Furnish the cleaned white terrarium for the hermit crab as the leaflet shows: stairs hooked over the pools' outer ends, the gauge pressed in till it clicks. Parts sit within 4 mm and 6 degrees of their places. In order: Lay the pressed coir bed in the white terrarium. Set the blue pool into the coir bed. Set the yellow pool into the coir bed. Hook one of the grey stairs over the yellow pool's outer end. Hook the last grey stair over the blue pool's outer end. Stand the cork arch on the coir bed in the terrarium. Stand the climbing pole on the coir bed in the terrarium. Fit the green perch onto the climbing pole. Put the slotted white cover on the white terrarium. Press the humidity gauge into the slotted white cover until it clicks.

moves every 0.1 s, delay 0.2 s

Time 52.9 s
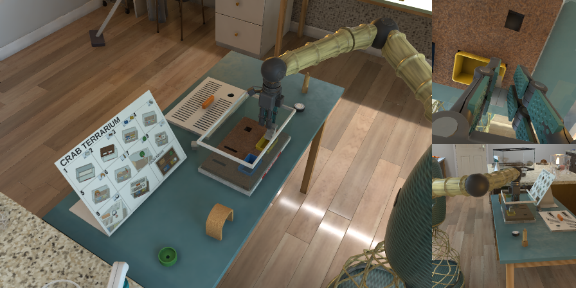C545 R550748529500600500553500585021e658685584

hold
hold
R499503500
R499507501499501501500
R499509501
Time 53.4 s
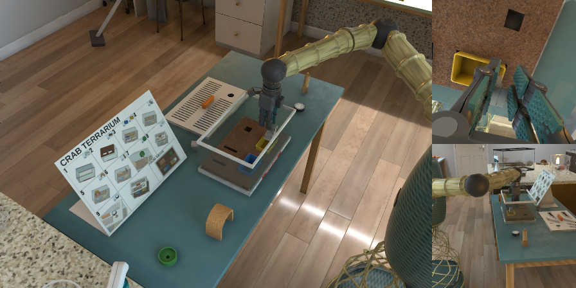C545 R550748530500600500553500585021e658685584

R500509501
R500510500
R500511499
R500512499
R500512499
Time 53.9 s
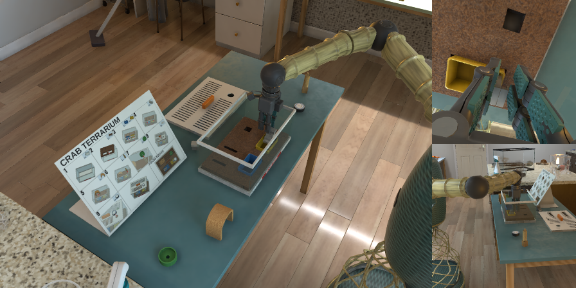C545 R550754530499600499554501584021e658688585

R500511499
R500509500e500508501
R500505500
hold
hold
